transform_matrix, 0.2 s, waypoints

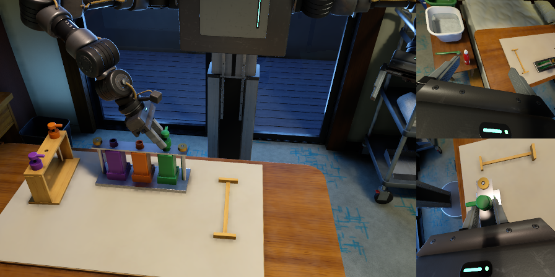R 480 -169 172, -5 54 -84, 100 9 0, 31. L 480 428 347, 69 -34 -64, -42 -91 3, 110. Base. Camera 1289 56 820, -79 -9 -61, -12 99 1
right matrix: -0.073 0.996 -0.046 0.480 0.839 0.086 0.538 -0.169 0.539 0.001 -0.842 0.172; gripper: 0.031
left matrix: 0.586 -0.423 0.691 0.480 -0.250 -0.906 -0.342 0.428 0.770 0.028 -0.637 0.347; gripper: 0.110
base: 0.000 0.000 0.000

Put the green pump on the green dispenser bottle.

right matrix: -0.067 0.997 -0.038 0.481 0.837 0.077 0.541 -0.169 0.543 0.004 -0.840 0.165; gripper: 0.021
left matrix: 0.586 -0.423 0.691 0.480 -0.250 -0.906 -0.342 0.428 0.771 0.028 -0.637 0.347
